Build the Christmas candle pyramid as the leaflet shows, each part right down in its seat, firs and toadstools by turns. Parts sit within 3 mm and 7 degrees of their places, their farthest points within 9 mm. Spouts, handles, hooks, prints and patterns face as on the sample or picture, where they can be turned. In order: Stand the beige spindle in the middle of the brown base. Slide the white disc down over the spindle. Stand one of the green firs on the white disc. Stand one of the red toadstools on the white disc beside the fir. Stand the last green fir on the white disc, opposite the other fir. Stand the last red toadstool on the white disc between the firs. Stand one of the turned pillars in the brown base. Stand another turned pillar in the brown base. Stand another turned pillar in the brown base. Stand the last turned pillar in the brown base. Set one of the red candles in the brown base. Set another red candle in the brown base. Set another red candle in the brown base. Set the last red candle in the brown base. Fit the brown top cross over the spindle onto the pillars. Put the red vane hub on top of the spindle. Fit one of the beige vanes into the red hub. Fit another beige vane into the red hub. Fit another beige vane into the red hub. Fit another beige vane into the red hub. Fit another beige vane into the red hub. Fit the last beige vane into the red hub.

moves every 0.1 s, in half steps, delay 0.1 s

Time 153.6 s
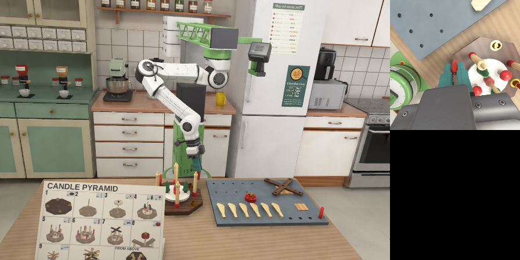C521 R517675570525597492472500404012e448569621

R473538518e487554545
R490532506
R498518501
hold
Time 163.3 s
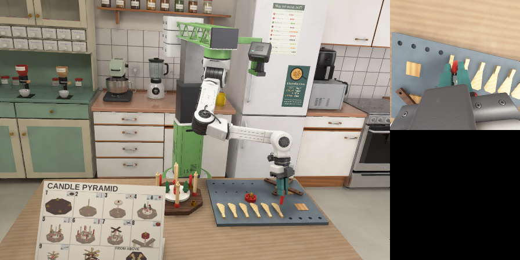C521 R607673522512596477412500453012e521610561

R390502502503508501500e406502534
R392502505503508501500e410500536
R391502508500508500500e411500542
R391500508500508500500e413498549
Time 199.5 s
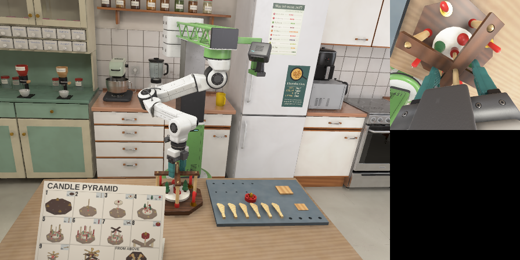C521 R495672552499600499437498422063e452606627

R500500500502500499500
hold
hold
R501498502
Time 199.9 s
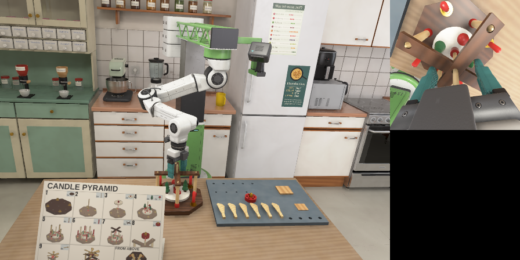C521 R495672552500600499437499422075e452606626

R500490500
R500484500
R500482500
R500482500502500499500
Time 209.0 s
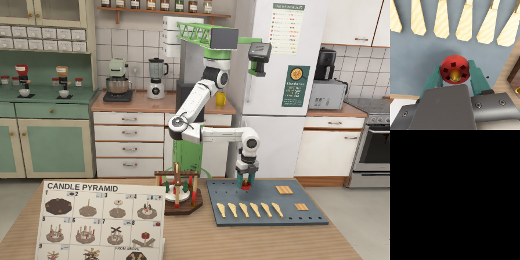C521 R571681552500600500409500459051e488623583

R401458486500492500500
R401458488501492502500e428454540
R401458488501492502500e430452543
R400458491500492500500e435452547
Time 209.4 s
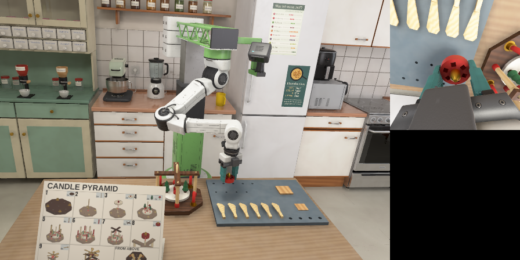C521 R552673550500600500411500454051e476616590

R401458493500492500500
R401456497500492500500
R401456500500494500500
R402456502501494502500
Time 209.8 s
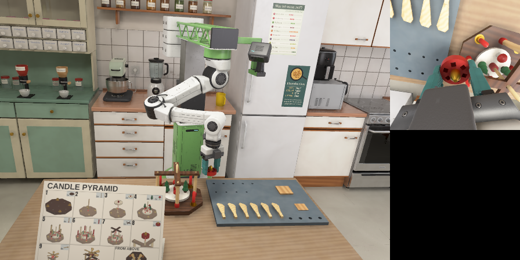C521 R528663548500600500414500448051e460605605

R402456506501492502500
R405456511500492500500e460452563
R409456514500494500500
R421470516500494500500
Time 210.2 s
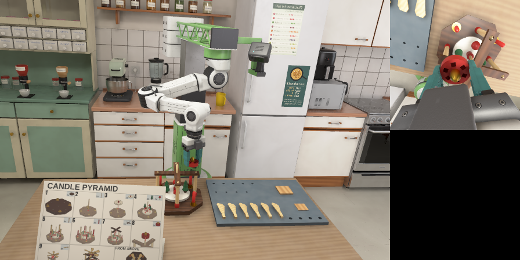C521 R507654550500600500417500444051e451595618

R439492515
R461512509501498502500
R481524504501498502500
R494522501
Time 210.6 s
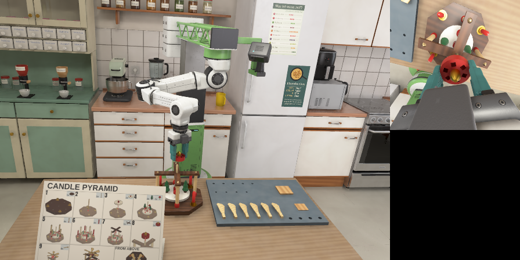C521 R496653552500600500419500441051e449595625

hold
hold
hold
R502508499
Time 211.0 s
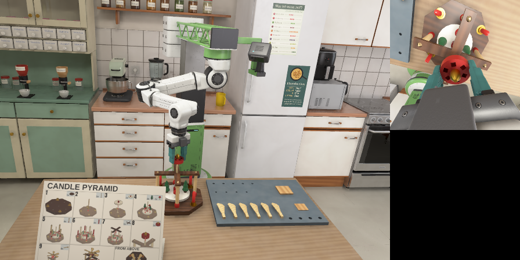C521 R495655552500600500419500441051e449596625

R502516499
R500516500
R500514500499500498500
R500516500
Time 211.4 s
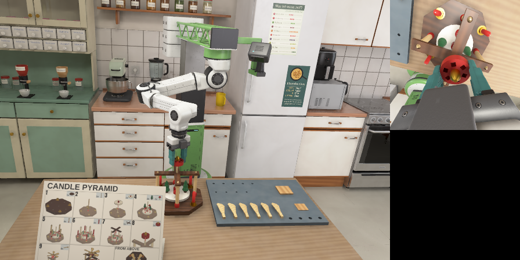C521 R495659552500600500419500441051e450598625

R500516500
R501518502
R501522502
R501520502
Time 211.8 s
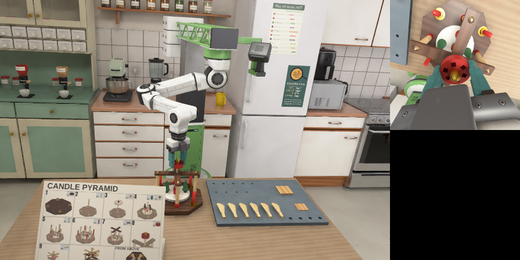C521 R495661552500600500419500441051e450599626

R501518502
R501514502
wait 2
R501508502
R501506502
R501502502
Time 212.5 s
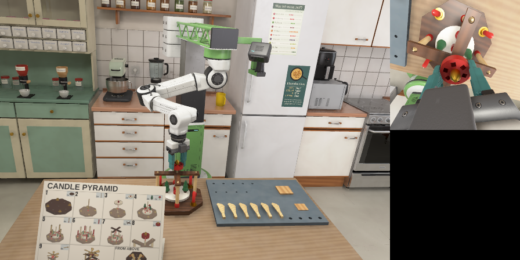C521 R495663552500600499419500441051e450601626

R501500502502500499513
hold
R500498500
hold
hold
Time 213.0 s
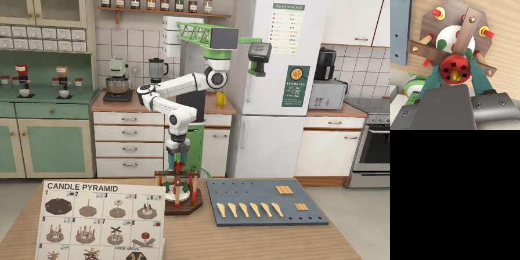C521 R495663552501600500419501441064e450601626

hold
R500498500
R500486500
R502470499
R503448498500496500500
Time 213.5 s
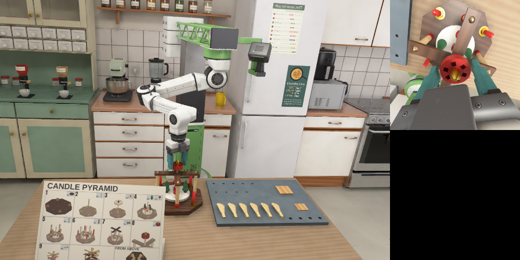C521 R495661552501600500419501441064e450599626

R507436496500490500462e494456485
R516446491500480500500
R523470484500470500500
R527496479500464500500
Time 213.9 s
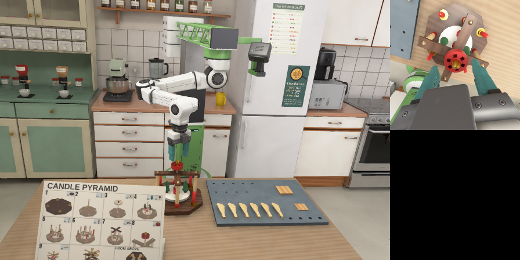C521 R498649551501600500426500433063e450592621

R527514479500462500500
R527524479500462500500
R527524479500460500500
R528522481498460501500
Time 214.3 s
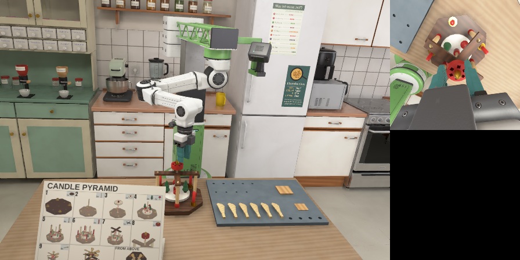C521 R503652547501600500445501417032e451593616

R530524480498462501500
R530524480500462500500e515502466
R528524481500462500500e517500465
R527522479500462500500
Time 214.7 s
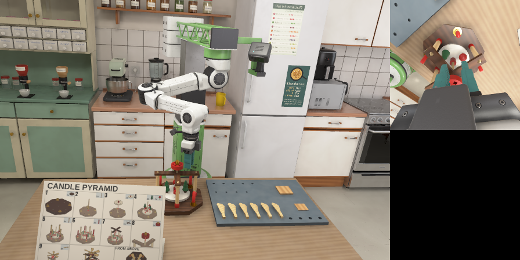C521 R509657542500600500471500404026e454594609

R527522479500460500500
R528522481500460500500
R528522481499462498500
R528522481499462498500
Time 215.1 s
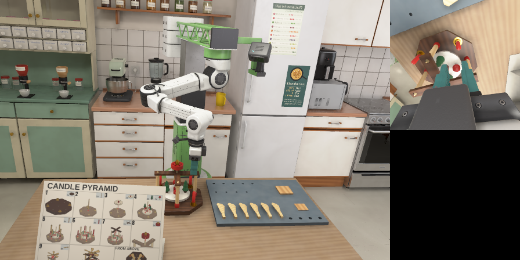C521 R516662538500600500504500400026e459595600

R528522481500462500500
R528522481500462500500
R528522481498462501500
R528522481498462501500e521498469
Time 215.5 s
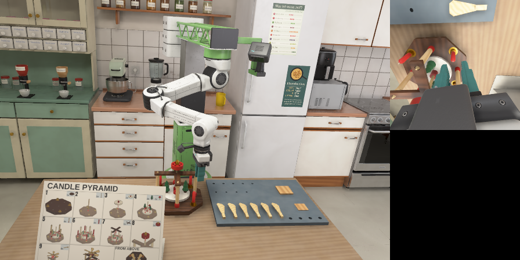C521 R522668533500600501532501405026e464597594

R528520481500460500500
R527520482500460500500
R528520484499462498500
R528520484499462498500
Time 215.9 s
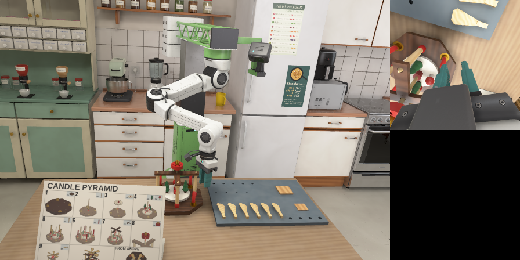C521 R528672529500600500558500419026e468597588

R528520484500462500500
R529520483500462500500
R528520484500462500500
R526520485500462500500
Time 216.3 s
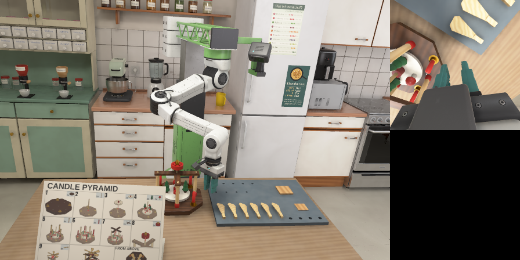C521 R534677526500600500579500438026e474598582

R528518484500462500500
R528518484500460500500e525496476
R526518485499460498500e525496476
R527516487499462498500
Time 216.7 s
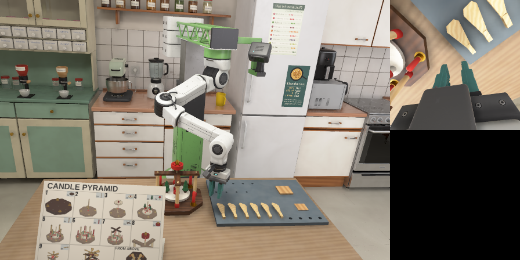C521 R539681523500600501592501460026e478598578

R527516487498462501500
R527516487498462501500
R526520489500462500500
R523534491500466500500
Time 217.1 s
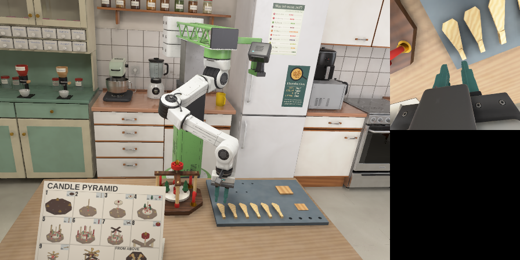C521 R546685519500600500600500492026e485598573

R519548493500472500500
R511546496500484500500
R505534497499494498500
R502518499
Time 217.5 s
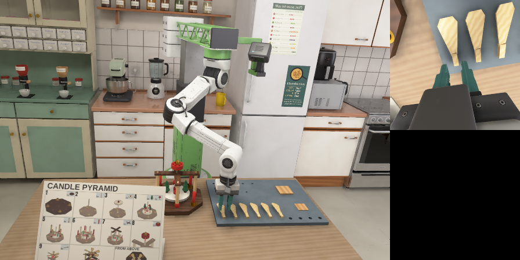C521 R549694518500600500600500509026e490603571

hold
hold
hold
R498504501
R498512501
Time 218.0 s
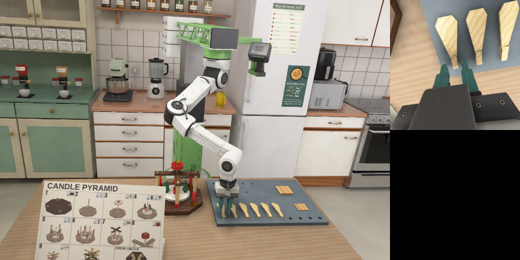C521 R549696518500600500600500509026e490604571

R500522500
R501530502
R501526502
R500518500
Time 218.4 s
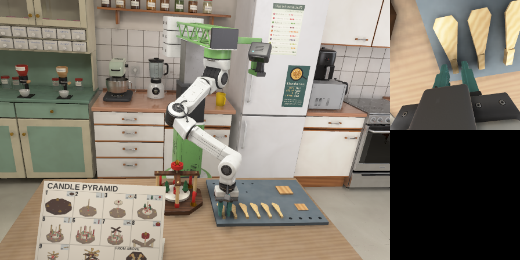C521 R549701518500600500600500509026e491607572

hold
hold
hold
R498500501500500500474
Re501494497
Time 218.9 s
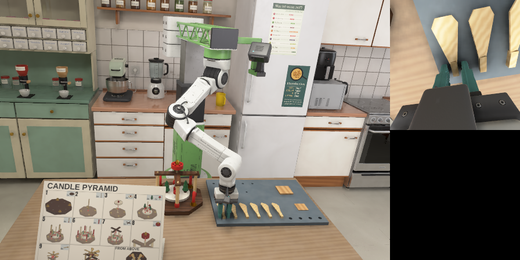C521 R549702518500600500600500509026e492608572

hold
R502498499
hold
hold
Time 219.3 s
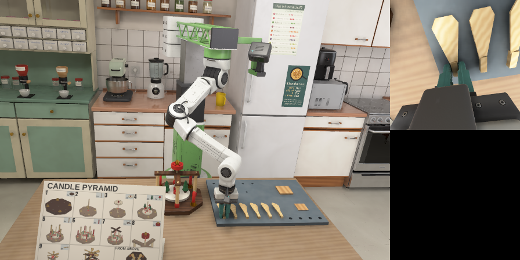C521 R549702518500600500600500509012e492607572

hold
hold
R500492500
R500478500
R497456502
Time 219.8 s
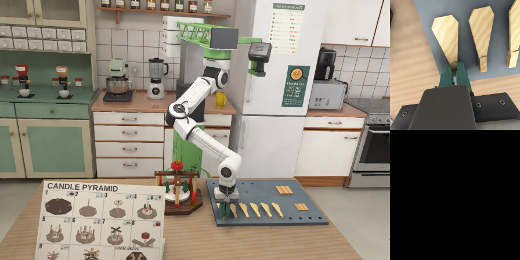C521 R549702518500600500600500509011e492607571

R490430506500502500500
R477412516500506500500
R462408527500510500500e443440522
R443416538501516502500
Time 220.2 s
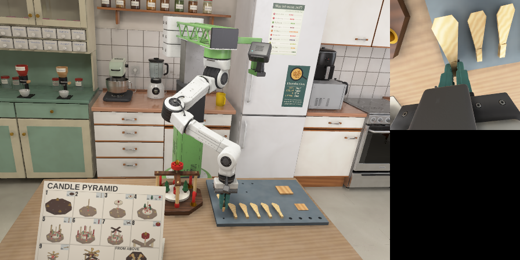C521 R546686520500600499600500506011e482596574

R430426547503520501500
R425434553502520499500
R422438557502522499500
R422438557500522500500
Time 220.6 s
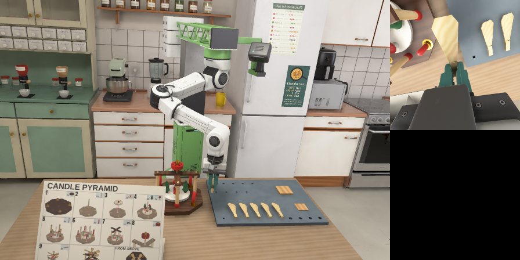C521 R531670531500600499600500492011e466587587

R423440559501522502500
R424440560503522501500e445452581
R425442562502522499500e449448588
R427444561500522500500
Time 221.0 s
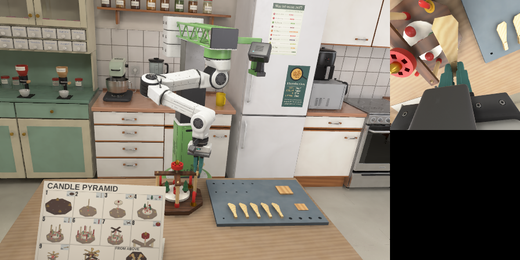C521 R515657543500600500597500476011e454577605

R431448561500520500500
R442462555503518501500
R454486545503514501500
R472508528500508500500
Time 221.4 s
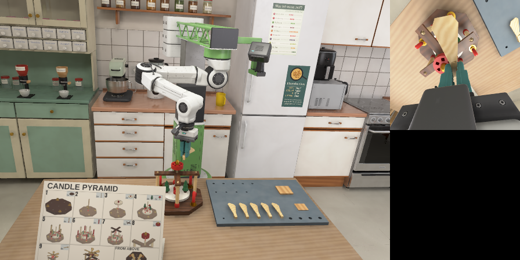C521 R501648555500600500592500462011e448571622

R485522514500504500500
R496522505
hold
R500502500
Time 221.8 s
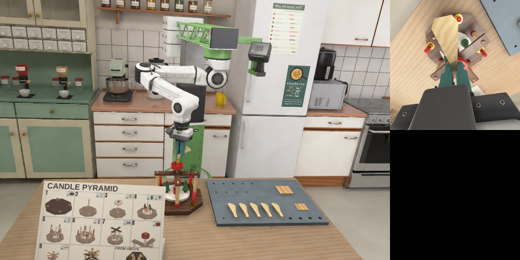C521 R498651558500600500591500459011e447573625

hold
hold
R500510500
R499518498497500499500
R499520498
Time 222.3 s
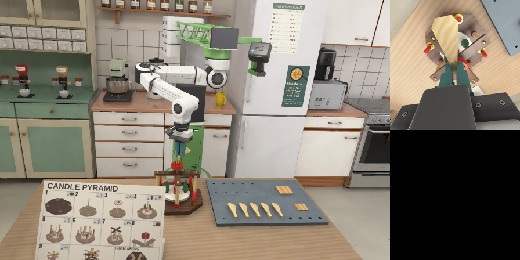C521 R498652558500600500591500459011e447574625

R498516501
R500510500
hold
hold
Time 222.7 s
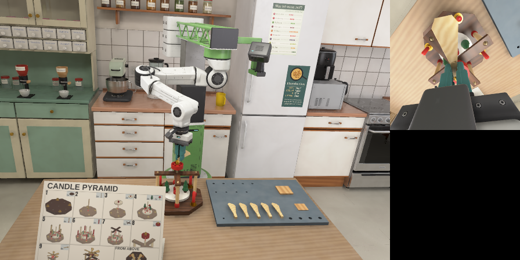C521 R498656558500600499591499459011e447576625

R499504503490500506500
R499508503478500510500
R502510503475500512500
R504512502477500511500
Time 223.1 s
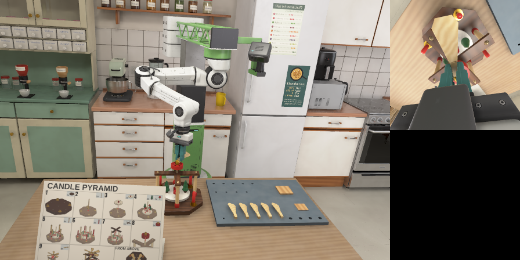C521 R498657558495599489591500459011e446579629

R503514501483500507500
R499514498
R498516497
R498518497
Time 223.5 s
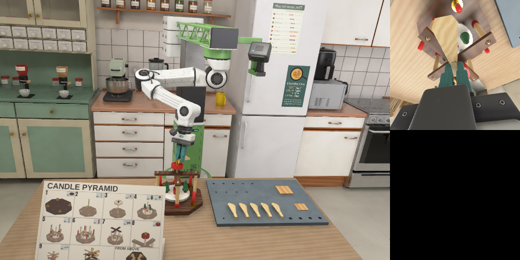C521 R498659558491597479591500460011e446583631

hold
R499508498503500498500
R498504501515500494500
R498500501526500489500
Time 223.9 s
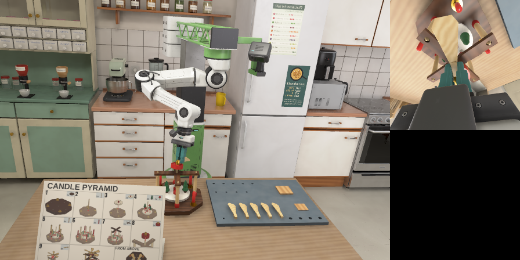C521 R498660558492598481591500460011e446582630

R500496500531500486500
R500492500531500486500
R503494501520500491500
hold
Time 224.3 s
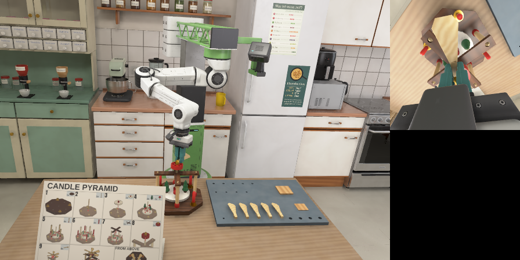C521 R498659558499600499592500460011e447577625

R500500500502500499500
hold
R500500500
R500500500500500500510
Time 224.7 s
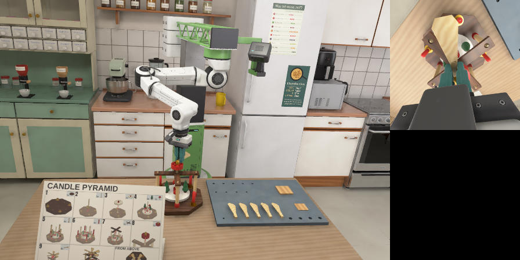C521 R498658558501600502591500460011e447577623

R500500500500500500506
hold
hold
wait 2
R500496500
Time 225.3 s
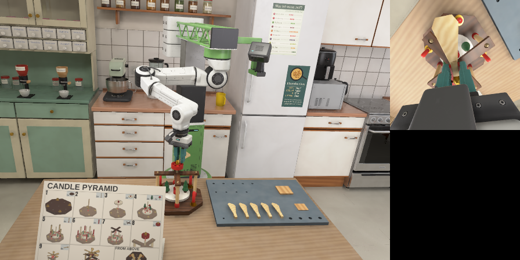C521 R498658558501600502591500460017e447577623

R500486500
R502472499500500500509
R509456495e504464491
R519450484500498500500
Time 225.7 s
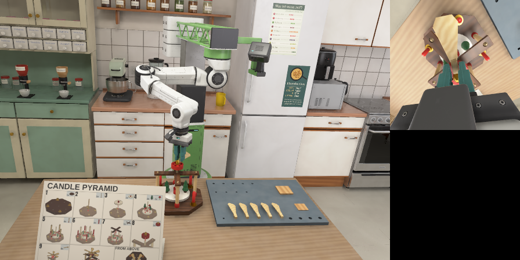C521 R498654558501600502591500460017e448572623

R539470468500494500500
R559498454500490500500
R579520449500488500500
R593530453500486500500
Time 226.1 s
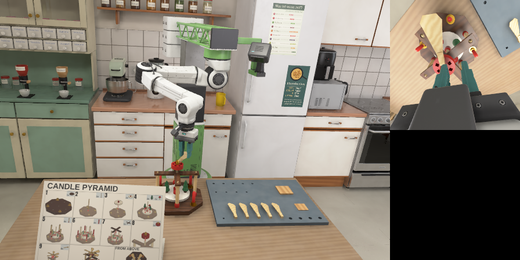C521 R508650550501600502593500464026e452573609

R600536460498486501500
R602536464498488501500
R602536468498488501500e561528414
R604534472500486500500
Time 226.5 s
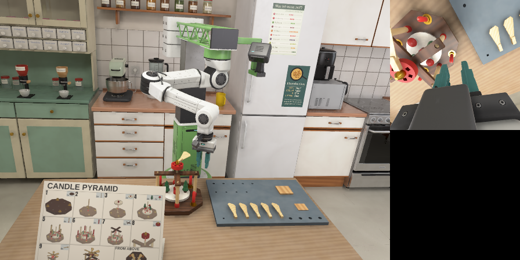C521 R526657542500600502596500473026e461579594

R605534474499486498500
R606536475497488499500
R606534475497488499500
R604534476500488500500
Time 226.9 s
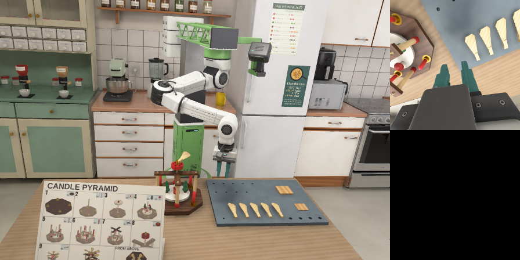C521 R552665536500600501599500483026e481587573

R604534476500486500500e590524443
R605534478497486499500e595524449
R606534480497488499500e593524457
R605534481497488499500
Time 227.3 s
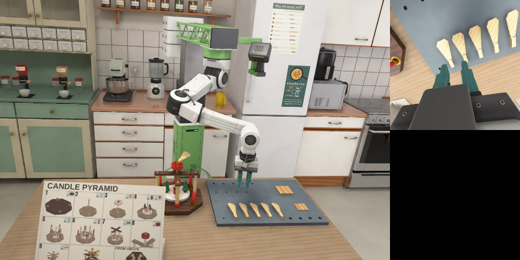C521 R572672531500600501600500492026e496591565

R607534481499488498500
R607532481499488498500
R605534481497486499500
R600538481497488499500e607518489
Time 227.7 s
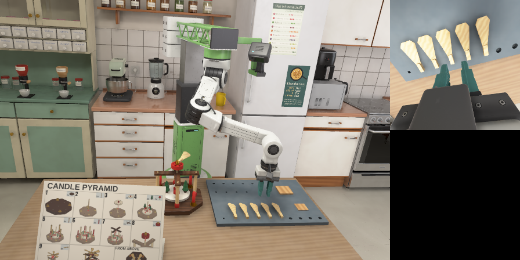C521 R597680527500600501600500502026e523599557

R581550485498490501500e595528500
R558560489500494500500e574534508
R530554496499496498500e542528508
R510536497
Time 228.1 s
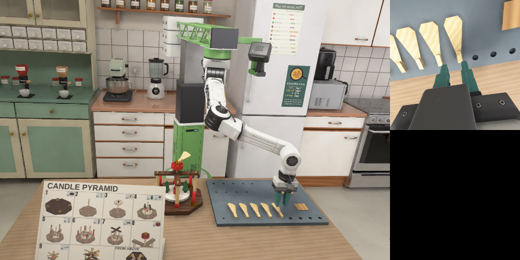C521 R612690524499600501600501508026e538604557

R502518499
hold
hold
hold
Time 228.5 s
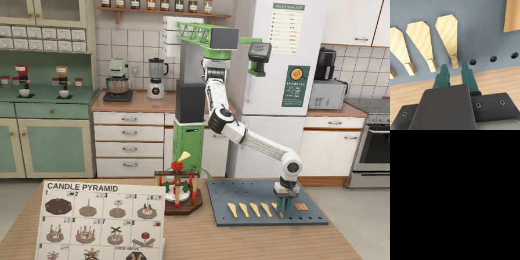C521 R614695524500600500600500509026e541606558

hold
R498504501
R498512501
R498524501
R501530502
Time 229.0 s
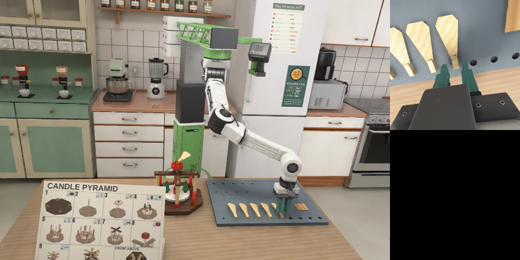C521 R614697524500600500600500509026e541607558

R500526500
R500516500
R500508500
hold
